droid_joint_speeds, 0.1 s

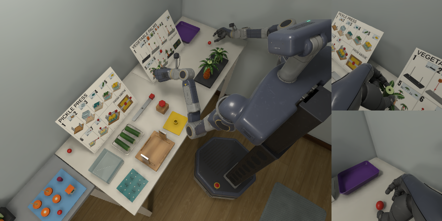R joints 52 81 -129 50 28 12 135, 682 -401 62, 43 59 -68, 80 -59 0, 27, tips 15 18 124, 15 75 125, 6 44 75, -10 40 67, -22 39 60. L joints 14 27 -34 99 -25 -75 106, 624 176 192, 74 -30 -60, -37 -93 0, 10, tips 15 -29 124, 15 -64 125, 7 -45 62, -10 -42 56, -22 -42 51. Torso joints 638. Base. Camera -77 639 1170, 40 -28 -87, -63 -78 -3

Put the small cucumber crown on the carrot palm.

[-0.19, -0.03, -0.21, -0.35, 0.03, 0.28, 0.24, 0.72, 0.000, 0.000, 0.000, 0.000, 0.000, 0.000, 0.000, 0.000, 0.000, 0.000, 0.000, 0.000, 0.000, 0.000, 0.000, -0.32, -0.05, -0.13, 0.41, -0.04, -0.38, -0.05, 1.00, 0.000, 0.000, 0.000, 0.000, 0.000, 0.000, 0.000, 0.000, 0.000, 0.000, 0.000, 0.000, 0.000, 0.000, 0.000, 0.000, 0.000, 0.000, 0.00]
